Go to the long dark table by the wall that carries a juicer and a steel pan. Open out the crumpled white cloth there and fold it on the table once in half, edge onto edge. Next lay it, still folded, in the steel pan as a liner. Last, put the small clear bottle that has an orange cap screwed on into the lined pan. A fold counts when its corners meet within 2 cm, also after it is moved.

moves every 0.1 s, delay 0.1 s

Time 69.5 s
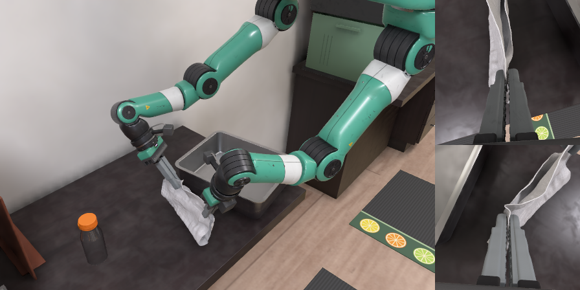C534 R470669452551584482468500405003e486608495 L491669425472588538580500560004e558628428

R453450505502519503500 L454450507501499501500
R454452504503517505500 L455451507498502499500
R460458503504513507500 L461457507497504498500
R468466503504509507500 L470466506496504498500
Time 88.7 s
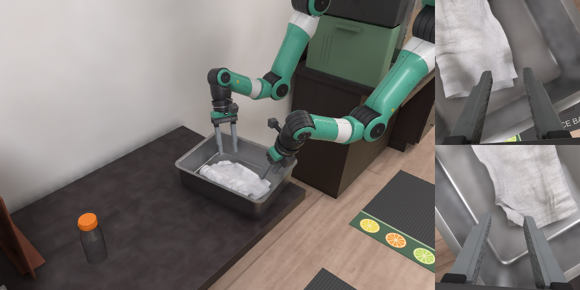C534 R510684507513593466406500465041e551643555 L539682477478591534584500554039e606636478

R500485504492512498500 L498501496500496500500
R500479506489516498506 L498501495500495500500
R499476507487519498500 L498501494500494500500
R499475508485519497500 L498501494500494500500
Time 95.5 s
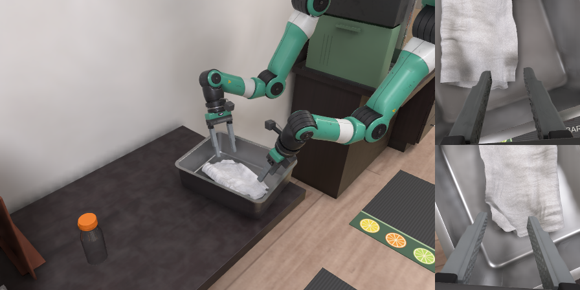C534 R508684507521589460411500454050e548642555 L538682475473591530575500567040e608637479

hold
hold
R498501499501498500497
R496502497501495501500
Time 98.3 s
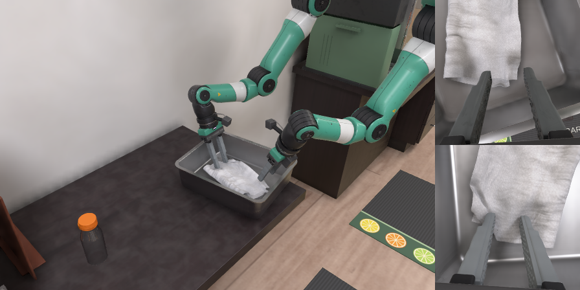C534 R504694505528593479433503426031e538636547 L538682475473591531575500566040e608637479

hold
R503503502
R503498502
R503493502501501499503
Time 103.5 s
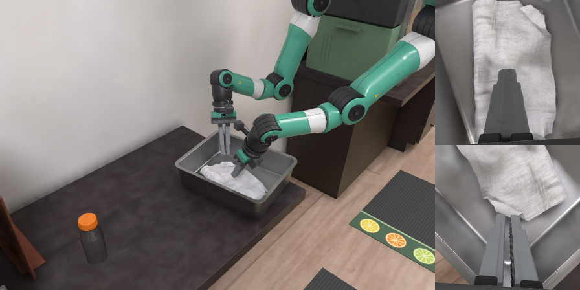C534 R507686508506591460401500485006e555645558 L514685480470589534575500566000e589621477

R501501497 L500504500500497501500
R501502495 L499509500501494502500
R503503491 L498515501502490503500
R503505489 L497520501503487503500
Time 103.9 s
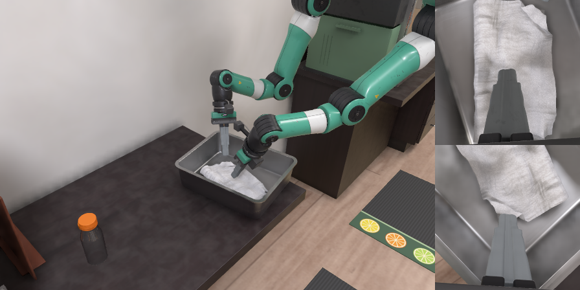C534 R507686507506591460401500485000e555645557 L514687480468589533573500569000e590623477

R502509490 L497521501503488503500
R502513492 L498521501502491502500
R501517496 L498517500
R500518498 L499512500
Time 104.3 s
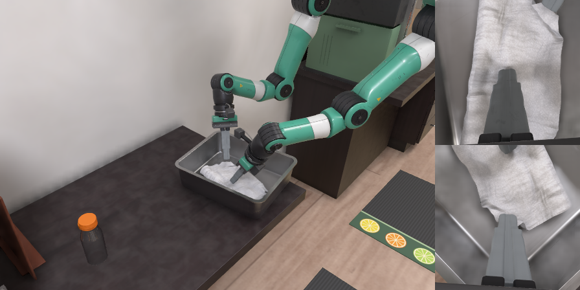C534 R508689504506591460401500485000e555645557 L513693480462587532564500577000e592625478

R500517499 L499507499
R500514500
R501509502
R501505504
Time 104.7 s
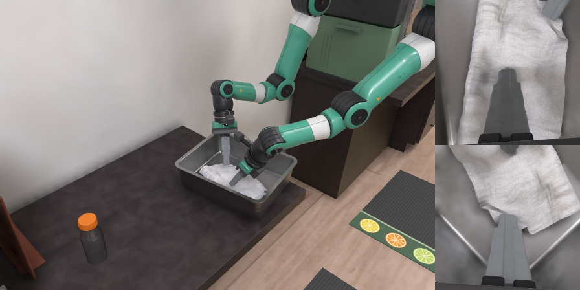C534 R508694504506591460401500485000e556645557 L512694480461587531563500577000e592625478

R501503507
R501503510
R501503512 L503504501
R501503512
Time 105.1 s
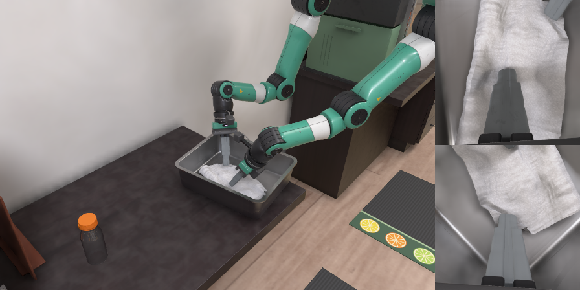C534 R508694505506591459401500485000e557645558 L512694480461586532563500578000e592625478

R502503511
R502503510
hold
hold
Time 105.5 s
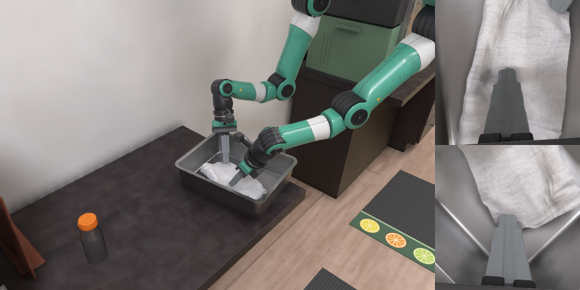C534 R508694508506591459401499485000e557646559 L512694480461586532563500578000e592625478

hold
hold
hold
hold
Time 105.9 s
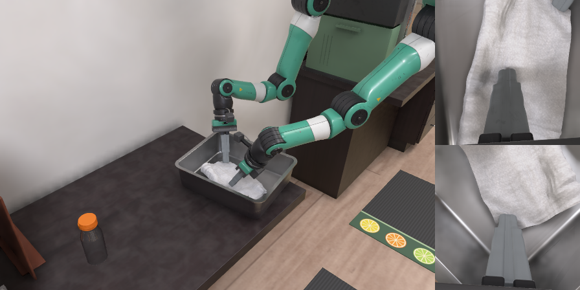C534 R508694508506591459401499485000e557646559 L512694480461586532563500578000e592625478

hold
R502502503
R502497503
R502491503501499500511
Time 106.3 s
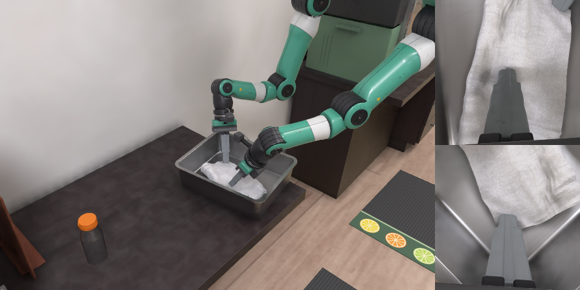C534 R508694508506591459401499485000e557646559 L512694480461586532563500578000e592625478

R502486501 L503503501
R501482498500500500530 L503501501500500499512
R502481497500502499500 L507492500499503498500
R503481497500504499516 L513482498498507497525
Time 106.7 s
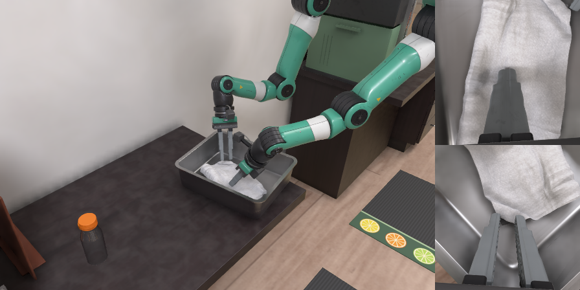C534 R508690509506591459401499485030e557646559 L512694480461587531563500578000e592626478

R503483497500504500500 L522473494497509497500
R502486497500504500503 L532470490497509497517
R502490498 L544475487
R501494499 L551482484499503498505
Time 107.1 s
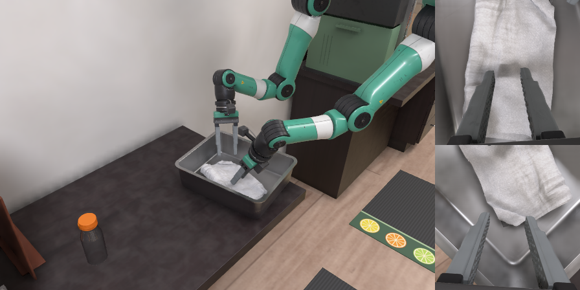C534 R509685508504591459401500489044e557646558 L519687478466588532569501572035e598630478

R500497499 L549488485
L542492487
L528495492
R499500499500500500503
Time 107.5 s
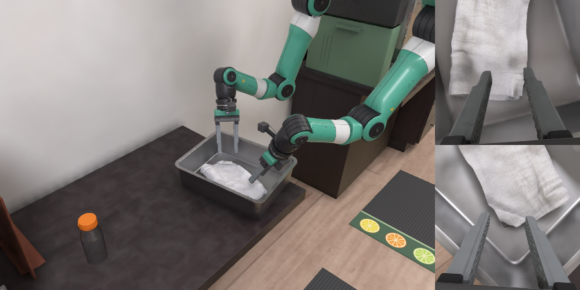C534 R509684508504591459401500490044e556645558 L532683474467589532570501571040e606636478

L506499498
hold
R500500500
hold
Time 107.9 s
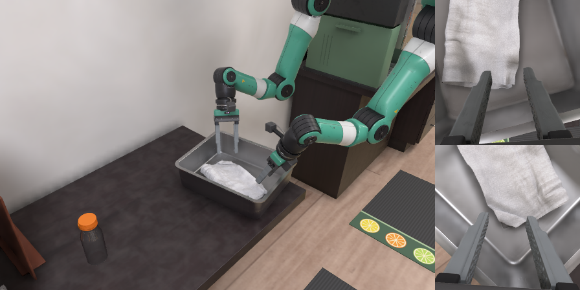C534 R509684507504591459401500490047e556645558 L536682473468589532570500571040e609637478

hold
hold
hold
hold
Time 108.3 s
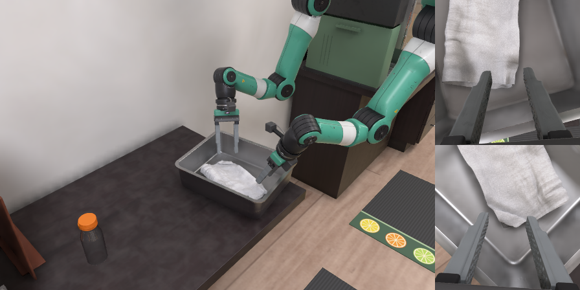C534 R509684507504591459401500490047e556645558 L536682473468589532570500571040e609637478

R497500496500497500497 L494500498500498500500
R493500491500493500500 L488501496501495501497
R486500483500488500500 L478501493501491502500
R481500477500483500497 L469502490502487503500
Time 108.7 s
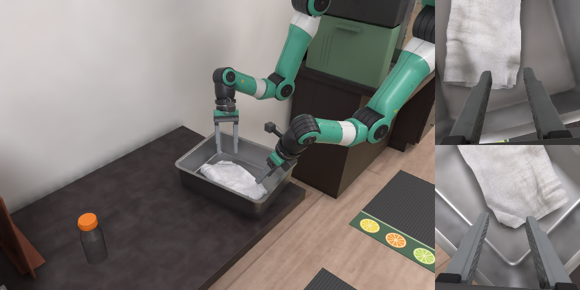C534 R508684506506591459401500486044e553644557 L534682472467589532569500573037e607636478

R477500472500480500500 L463502488502485503497
R475500469500479500497 L459502486503483504500
R474499467500478501500 L457502485503483504497
R474499467500479501497 L457502485502483505500
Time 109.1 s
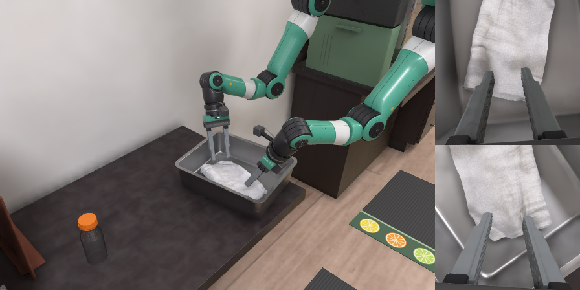C534 R501684498514591462406500466038e541638549 L523683469459587528557500582031e601632476

R477499471500481501500 L462502487502486504497
R481499477500486500497 L469501490501489504500
R489500486500491500500 L480501493501493502500
R495500493500495500497
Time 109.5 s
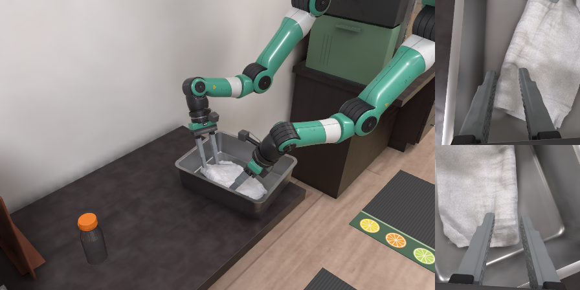C534 R494684489521591465414500448032e531628541 L511684465452585523544500590028e596627474

L496500498500498501500
R499500500500500500497
L500500500
hold
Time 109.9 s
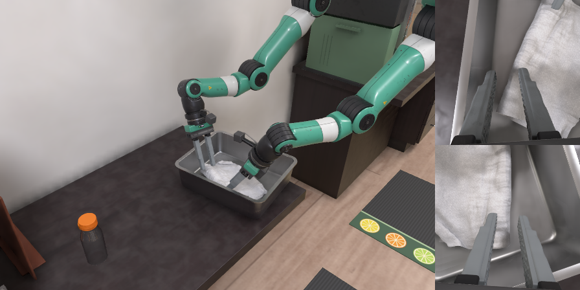C534 R493684488522591466416500446026e530627540 L510684464451584522542500591028e595627474

R500501500500500500504 L501501500
R499506499 L501506501
R498512498500500500506 L502512501
R498518498 L502518502
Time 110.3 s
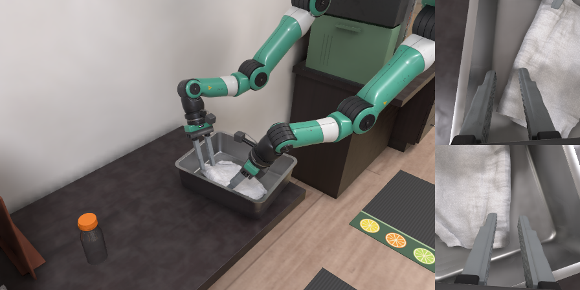C534 R493685488522591466416500446032e529626540 L510684464450584522542500591028e596627474

R499521499 L502521502
R501521501 L502521501
R502520502 L501520501
R503516503 L501516500
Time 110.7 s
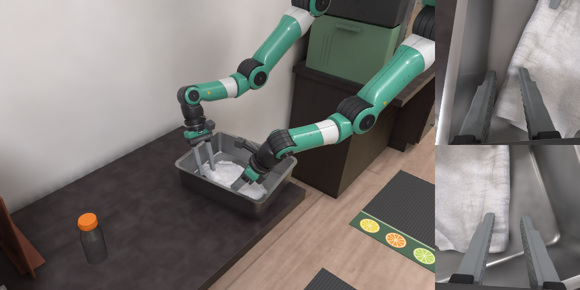C534 R493691487522591466416500446032e529626540 L510691465451584523542500591028e595627474

R502512502500500501497 L500513500500500500497
R503508503 L501508501
R504504503 L501504502
R505502503500500500497 L502502503500500500497
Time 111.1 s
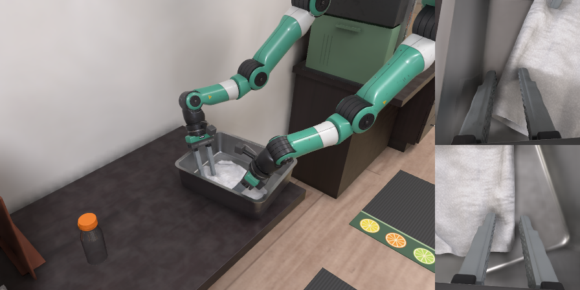C534 R493694488522591466416500446029e530627540 L510694465450584523542500591025e595626474

R506501504 L503502505
R506501504500500500497 L503502505500500499497
R506501505 L503502506
R505501504500500500497 L503502504500500499497
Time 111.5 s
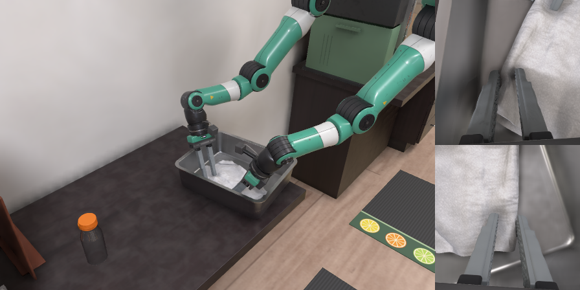C534 R495694489521591465416499446023e532629542 L511694466450584523542500591019e596627475

L502502503
R502501501501500499497 L502502502500500500497
hold
R501501500500500500497 L501502501500500500497
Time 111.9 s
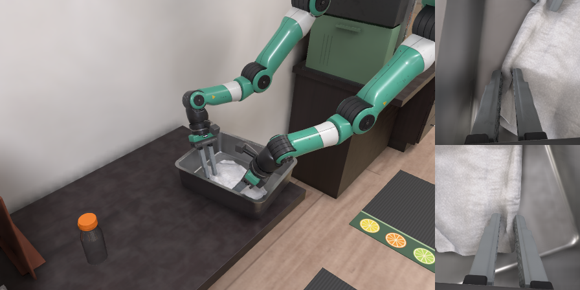C534 R496694490521591465416500446017e533630542 L511694467451584523542500591013e596628475

R501501500500500500500
R501501500500500500497 L501502500500500499497
hold
R500501500500500500497
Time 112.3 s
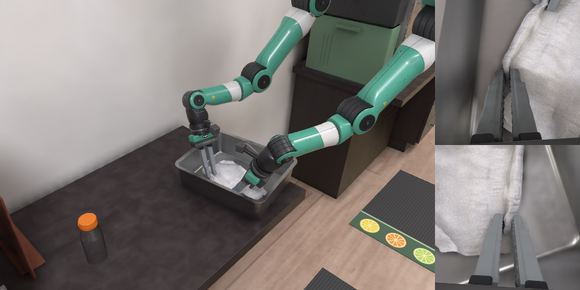C534 R496694490522591466416500446012e532630542 L511694467450584523542500591007e596628475

hold
R500501500500500500497
R500500500 L501501501499500500500
R501496501499501500500 L502496501499502499500
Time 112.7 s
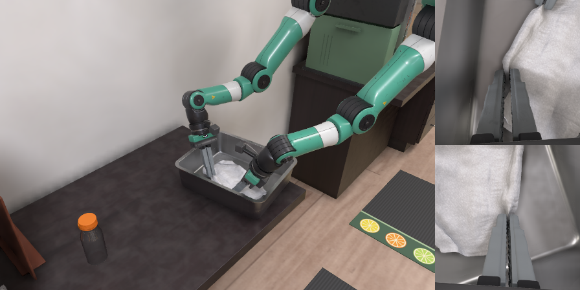C534 R496694490522591466416500446003e532630542 L511694467451584523542500591007e596627475

R502489501498502499500 L503489502499505498500
R502477502497504498500 L503477503498510497500
R502465502495506497500 L502465503498514497500
R501454500492509496500 L502455501498517497497
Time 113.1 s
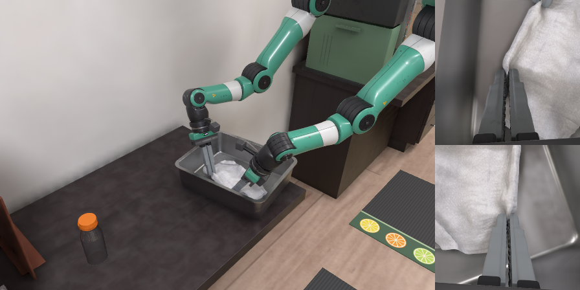C534 R496691490522590463414500448002e534631544 L512690467454585524547500588004e595627475

R500447497489512495500 L502448499499518497500
R499443495487515493500 L502443497498518497500
R497440492485516493500 L501442496497517496500
R496439492484516493500 L500441494497514496500
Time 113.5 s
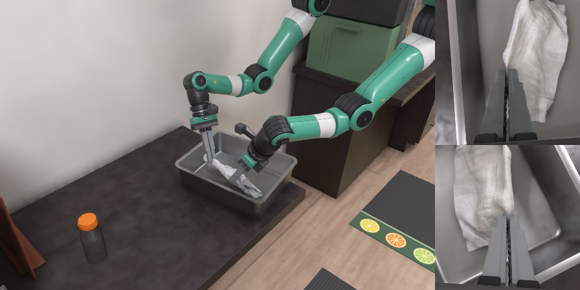C534 R496675489521585451408499460002e534633547 L512675467461587530562501578002e590621471

R495439490484516494500 L499441493498510497507
R495437489484514495500 L498439491499506498500
R495437487485511495500 L498438490
R495443489488507496500 L498445491
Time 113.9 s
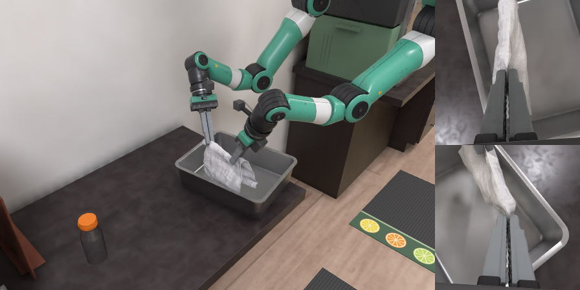C534 R495656486516574435403499476002e533633550 L512656465467589532570500571003e585612468

R496454491491504497500 L498455492
R497470494 L499472495
L500485497
hold
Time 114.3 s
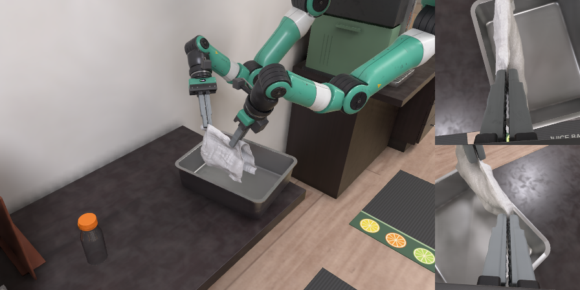C534 R493642484514568428402500480002e530631549 L511643463467589532571500571003e582606466

hold
hold
hold
hold
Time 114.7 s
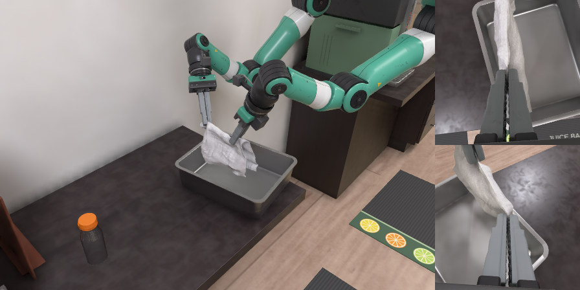C534 R493641484514567427402500480002e530631549 L511642462468589532571500571003e582606466

hold
hold
hold
hold
